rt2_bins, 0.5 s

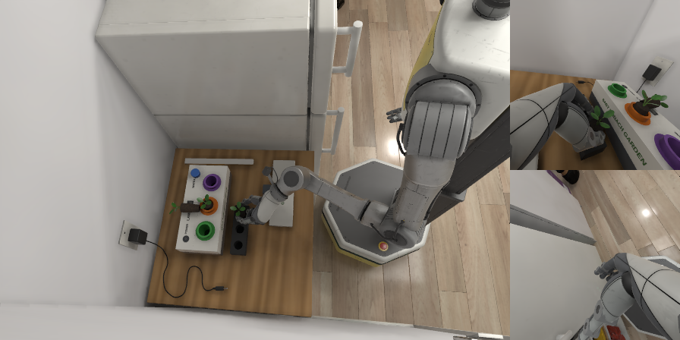R 118 -189 803, 81 51 -29, 8 -58 -81, 104, tips 9 -10 133, 25 112 135, 7 113 135, -11 113 131. L 485 437 947, 79 15 -60, 22 -98 4, 13, tips 15 -30 134, 17 -72 135, 7 -47 76, -11 -44 67. Base. Camera 182 645 2046, 27 -30 -92, -90 -41 -13

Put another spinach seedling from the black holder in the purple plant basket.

0 128 128 128 128 128 128 0 128 128 128 128 128 128 128 128 128 128 128 128 128 127 141 128 128 128 255 128 128 128 127 129 128 128 128 125 128 127 125 128 128 128
